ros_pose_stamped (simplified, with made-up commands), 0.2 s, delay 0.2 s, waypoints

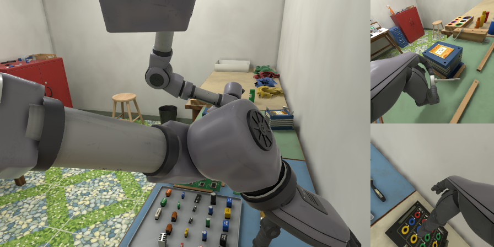R 219 -351 1000, 0 0 -100, 100 0 0, 96, tips 15 -12 123, 26 105 124, 5 106 125, -16 106 122, -40 102 103. L 228 509 845, 24 23 -94, 74 -67 2, 15, tips 15 -25 108, 23 -66 109, 5 -44 68, -12 -41 59, -27 -38 54. Base. Camera 69 -599 1316, -2 92 -40, 100 1 -2
right_pose: {position: {x: 0.2191, y: -0.3508, z: 0.9997}, orientation: {x: 0.709, y: 0.706, z: -0.002, w: 0.001}}
right_gripper: {position: 0.0960}
right_thumb: {thumb_x: 0.0150, thumb_y: -0.0121, thumb_z: 0.1231}
right_index: {index_x: 0.0259, index_y: 0.1054, index_z: 0.1244}
right_middle: {middle_x: 0.0050, middle_y: 0.1063, middle_z: 0.1253}
right_ring: {ring_x: -0.0161, ring_y: 0.1062, ring_z: 0.1217}
right_little: {little_x: -0.0397, little_y: 0.1020, little_z: 0.1032}
left_pose: {position: {x: 0.2279, y: 0.5091, z: 0.8454}, orientation: {x: -0.901, y: -0.400, z: -0.158, w: 0.057}}
left_gripper: {position: 0.0146}
left_thumb: {thumb_x: 0.0152, thumb_y: -0.0252, thumb_z: 0.1083}
left_index: {index_x: 0.0226, index_y: -0.0660, index_z: 0.1091}
left_middle: {middle_x: 0.0050, middle_y: -0.0436, middle_z: 0.0677}
left_ring: {ring_x: -0.0116, ring_y: -0.0414, ring_z: 0.0592}
left_little: {little_x: -0.0273, little_y: -0.0384, little_z: 0.0542}
base: {forward: 0.0000, left: 0.0000, turn_left: 0.000}

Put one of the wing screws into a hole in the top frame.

right_pose: {position: {x: 0.2189, y: -0.3506, z: 0.9997}, orientation: {x: 0.709, y: 0.705, z: -0.003, w: 0.001}}
right_thumb: {thumb_x: 0.0150, thumb_y: -0.0120, thumb_z: 0.1231}
left_pose: {position: {x: 0.2129, y: 0.5475, z: 0.8978}, orientation: {x: -0.973, y: -0.229, z: -0.022, w: 0.028}}
left_gripper: {position: 0.0000}
left_thumb: {thumb_x: 0.0162, thumb_y: -0.0292, thumb_z: 0.1073}
left_index: {index_x: 0.0226, index_y: -0.0620, index_z: 0.1081}
left_middle: {middle_x: 0.0050, middle_y: -0.0446, middle_z: 0.0658}
left_ring: {ring_x: -0.0116, ring_y: -0.0414, ring_z: 0.0593}
left_little: {little_x: -0.0275, little_y: -0.0389, little_z: 0.0536}
base: {forward: 0.0000, left: 0.0006, turn_left: 0.000}
